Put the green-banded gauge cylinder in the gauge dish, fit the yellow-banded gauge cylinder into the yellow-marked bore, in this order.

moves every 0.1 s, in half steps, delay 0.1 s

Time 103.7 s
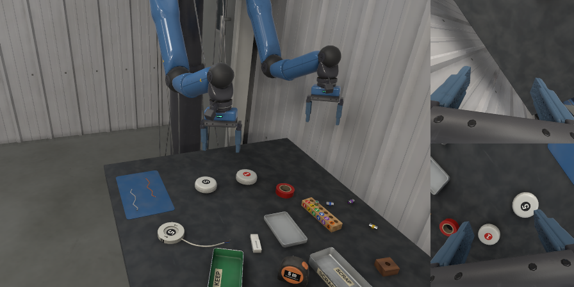C528 R513638492507599489402509519094e473606564 L605632541506599486408510538094e567603615

hold
B500500497
B500499490
B499499480
B499498470
B499497461
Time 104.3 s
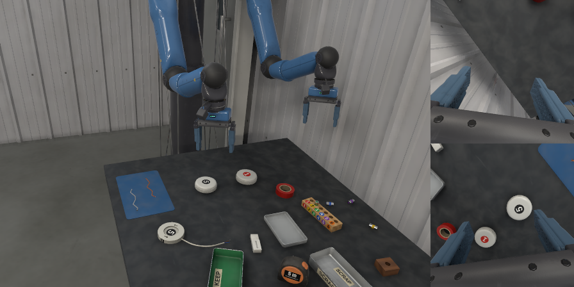C528 R503637491506599489403509524094e467606566 L599632535505599486410510543094e565603611

B499497453
B498497445
B498496437
B498496432
B498496428
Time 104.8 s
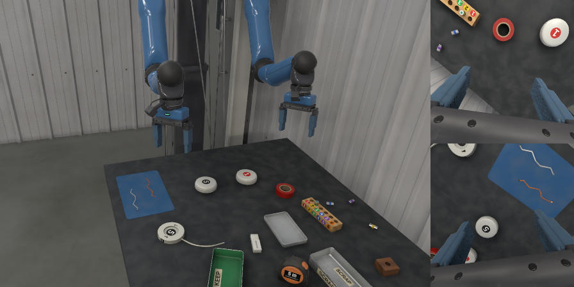C528 R466638491504599488411509545094e447606572 L568632513501599485422510562094e552603594

B498495425
B498495422
B497495421
B497495422
B498495425
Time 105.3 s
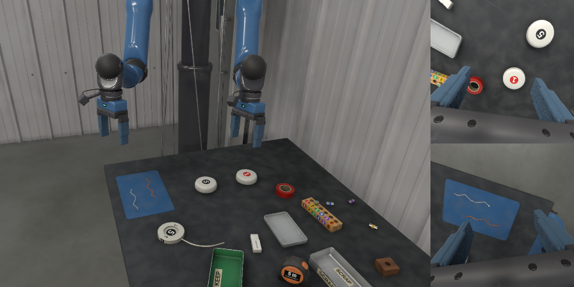C528 R417638505500599487428509569094e424606587 L521632495497599485444510582094e530603578

B498496428
B498496432
B498497438
B498497444
B499497452
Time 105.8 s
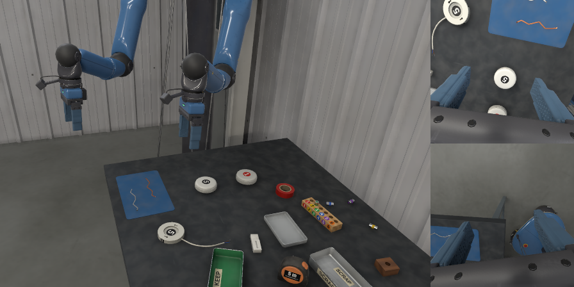C528 R381638527497599488448509585094e408606605 L480632491494599487466510594094e509603569

B499497461
B499498470
B499499480
B500500490
hold
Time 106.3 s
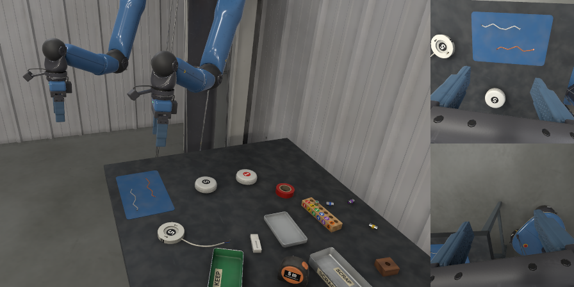C528 R368638539496599488457509590094e403606614 L463632493492599487476511596094e500603567

hold
hold
hold
hold
L522496499498510496460
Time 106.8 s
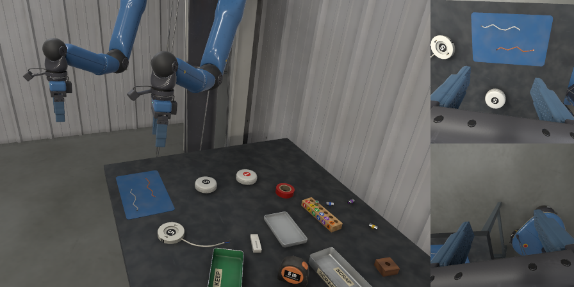C528 R368638538496599488457509590094e403606614 L463632493492599487476510596094e500603567

L546494493497522490460
L552494490496532489460
L547494490495538487500
L546496489496540484460
L543494488498542483465
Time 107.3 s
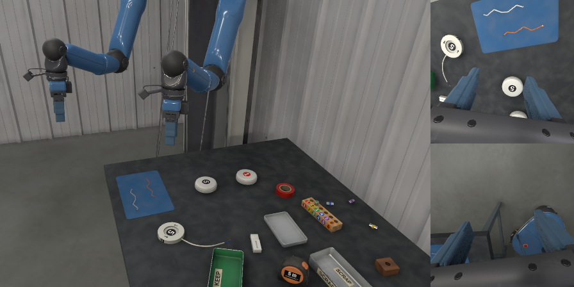C528 R369638538496599488457509590094e403606613 L476631490499599485508515599054e504604568

L542494486498542483500
L543494483498542483500
L545494482499542482500
L547494481501542481500
L544496481501542481500
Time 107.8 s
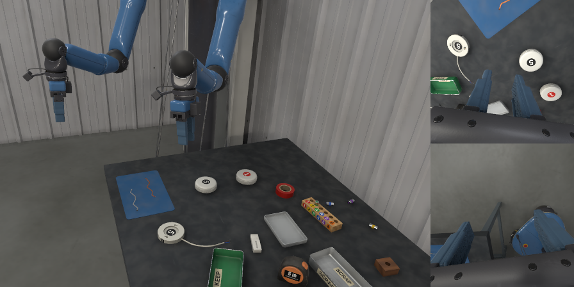C528 R368638538496599488457509590094e403606614 L488629486509598482549511587033e506603566

L543494479501542481500
L546494480501542481500
L546494480504542482500
L549496480506542481500
L549494480504540482500
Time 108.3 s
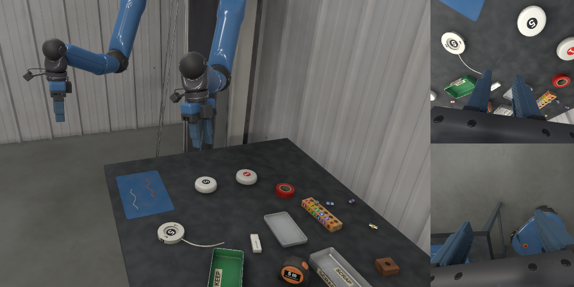C528 R368638538496599488457509590094e403606614 L501628480518596480580498560033e509602563

L547494481506540481500
L548494483507540480500
L548494483507540480500
L550494484507540480500
L550494487507540480500
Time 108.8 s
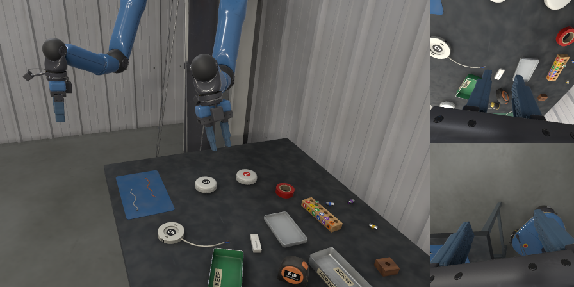C528 R368638538496599488457509590094e403606614 L514626475527593477595479525033e512601561

L552496490509540479500
L553496492511540478500
L551494493511540478500
L550494496512538480500
L551494497512538480500
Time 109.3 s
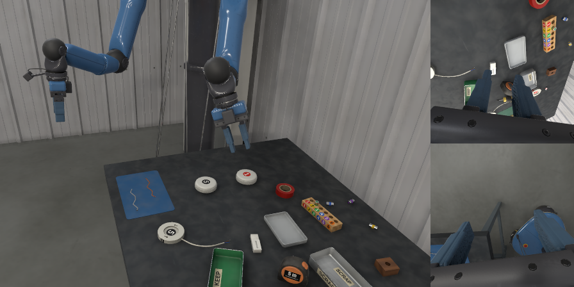C528 R368638538496599488457509590094e403606614 L529625472536590474590460485033e516602561

L550494500513538477500
L549494503514538476500
L550494505515536478500
L549496506515536478500
L549496506515536478500
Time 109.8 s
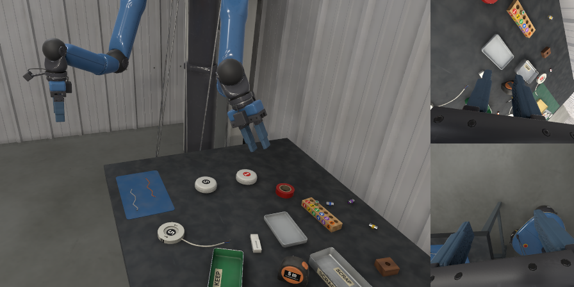C528 R368638538496599488457509590094e403606614 L542624473545585472568447449033e520604564

L548494508517536477500
L546494509517534477500
L546494509519534476500
L546494509519534476500
L544494510520534478500
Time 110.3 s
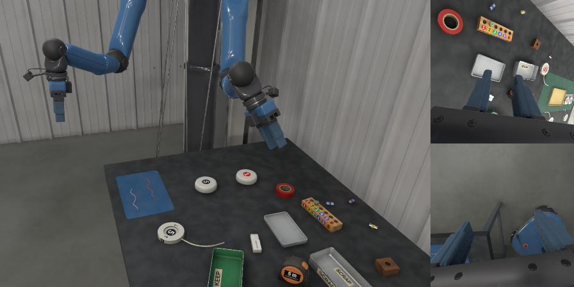C528 R368638538496599488457509590094e403606614 L556623475553579469534447422033e523606567

L544494510522534477500
L544494510521532475500
L543494508521532475500
L543494508523530476500
L542496507523530476500
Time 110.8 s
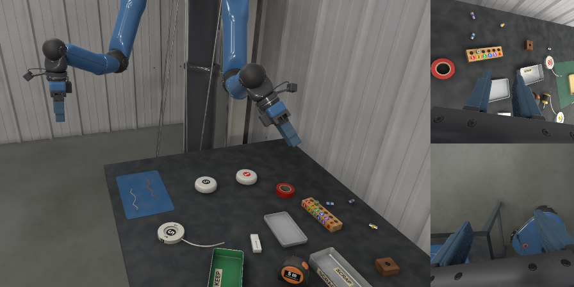C528 R368638538496599488457509590094e403606614 L568621477560573468496462408033e526607570

L543496504523530476500
L543494504523530476500
L544494501525530475500
L543494499523526476500
L543494499521522480500
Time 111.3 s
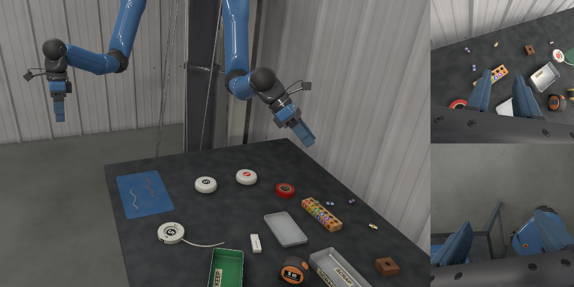C528 R368638538496599488457509590094e403606614 L580620477567566466464489407033e528608572

L546494498516518484500
L545494494510512490500
L528498496
L509498500
hold
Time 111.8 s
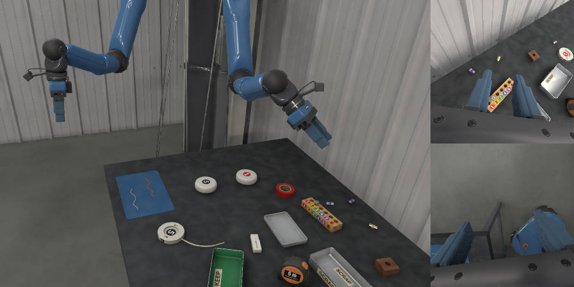C528 R368638538496599488457509590094e403606614 L589619476569563465455500411033e531607571

hold
hold
hold
R501502502 L500504500
R501510502e500512500 L500512500e500512500
R500522500e500526500 L500522500e500526500
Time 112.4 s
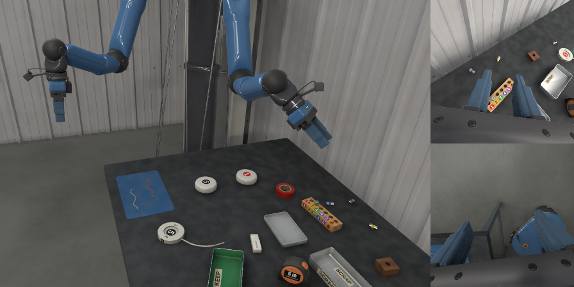C528 R368638538496599488457509590094e403607614 L589620477569563465455500411033e531608571

R500534500e499536498 L500534500e500536500
R500544500e500540500 L500544500e500540500
R500554500e502542504 L500552500e499542503
R500546500e501540502 L500546500e499540503
R500538500e500540500 L501540502e500540500
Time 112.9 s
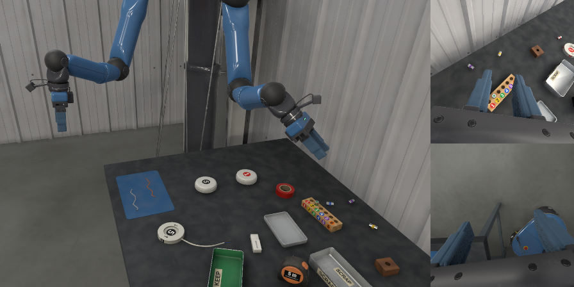C528 R368650538496599488457509590094e404618614 L589631476569563465455500411033e531619572

R500538500e500540500 L501538502e500540500
R500536500e500540500 L500536500e499540498
R500536500e500540500 L500538500e499540498
R500538500e500540500 L500540500e500540500
R500540500e500540500 L500540500e500540500
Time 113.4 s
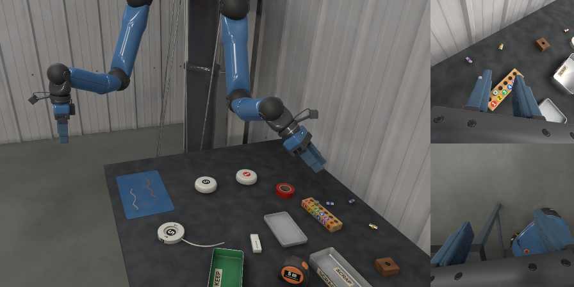C528 R368661538496599488457509590094e403629614 L589642477569563465455500411033e531630571

R500542500e500540500 L500540500e500540500
R500538500e500540500 L500538500e500540500
R501536502e500540500 L500536500e500540500
R501538502e500540500 L501538502e500540500
R500540500e500540500 L501538502e500540500
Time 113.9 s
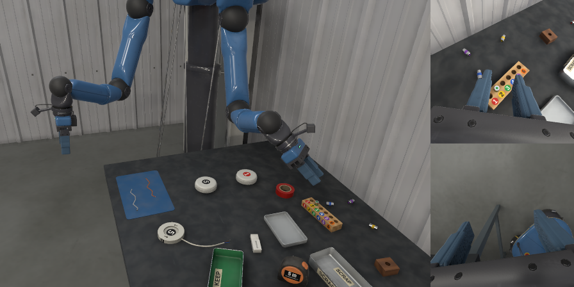C528 R368672538496599488457509590094e404640614 L589653476569563465455500411033e531642571

R500534500e499540498 L500534500e499540498
R500522500e498534496 L500524500e500534496
R500510500e499518498 L498510501e501518497
hold
hold
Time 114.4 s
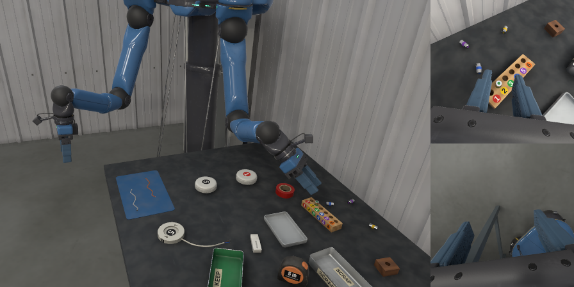C528 R368678538496599488457509590094e403647613 L589660476569563465455500411033e531648571

hold
hold
L508514498
L515526494
L519532492502500499500
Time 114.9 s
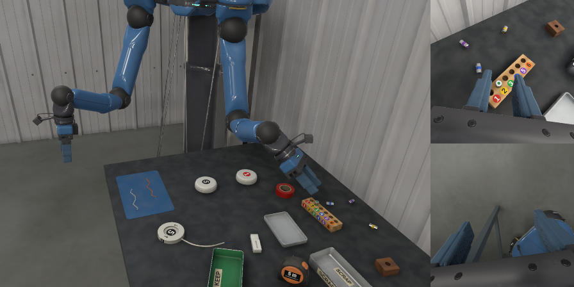C528 R368679538496599488457509590094e403647614 L590662476569563465455500411033e532648571

L517532493
L511530496
L506526499
L503522501
L500514500
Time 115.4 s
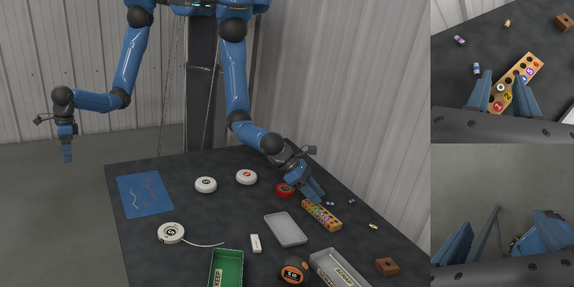C528 R369679538496599488457509590094e403647614 L593670475569563465455501411033e532648571

L500506500
L500502500
hold
hold
L500498500500500500466
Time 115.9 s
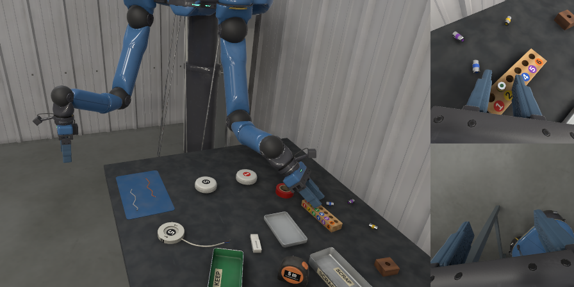C528 R368679538496599488457509590094e403647614 L593672475569563465455501411033e532648571

hold
hold
hold
hold
hold
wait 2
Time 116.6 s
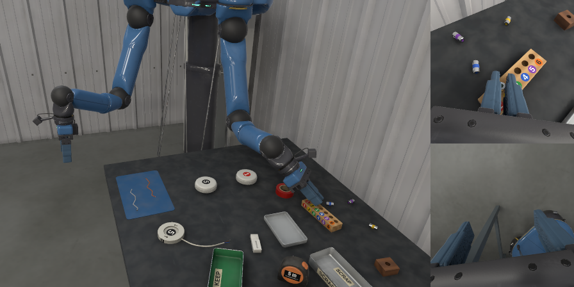C528 R369679538496599488457509590094e403647614 L593672475569563465455501411011e532648571

L500492500
L500480500
L498466501
L495454498500502500500
L479444486500510500500
L459444475500520500500
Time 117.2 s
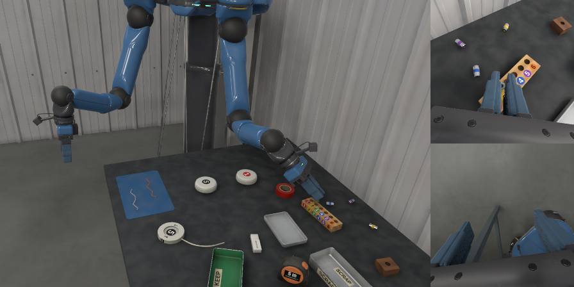C528 R369679538496599488457509590094e403647614 L592663474569563464453500412011e532647569

L435454460500526500500
L419468451500530500500
L412492447500530500500
L417514447498530501500
L431532458498526501500
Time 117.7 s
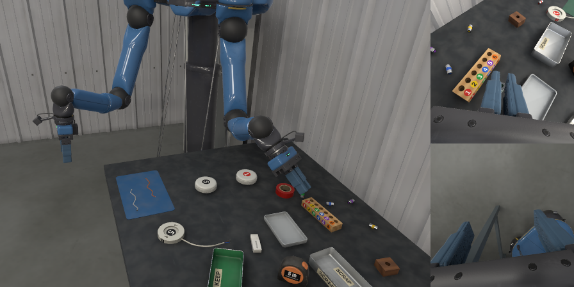C528 R368679538496599488457509590094e403647614 L572655462557563448432501427011e527646567

L449542469500522500500
L463542479500516500500
L474534487498510501500
L487518493
L496504497500502500500
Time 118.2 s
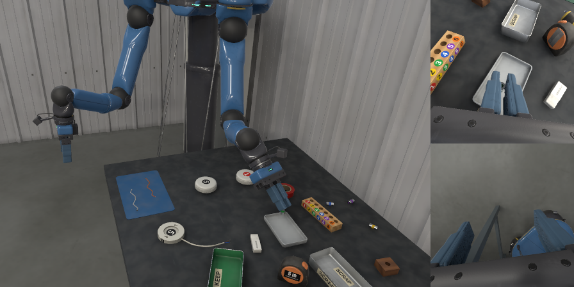C528 R369679538496599488457509590094e403647614 L560665455548563439422500438011e525647568

hold
hold
hold
hold
L504512495
L508526489502502499500
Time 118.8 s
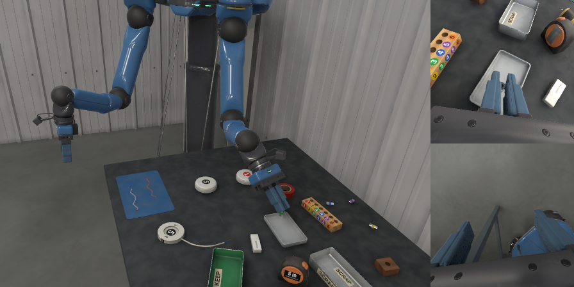C528 R368679538496599488457509590094e403647614 L560666454548563439421500438011e525647568

L506530490
L503526496
L500520500
L501514502
hold
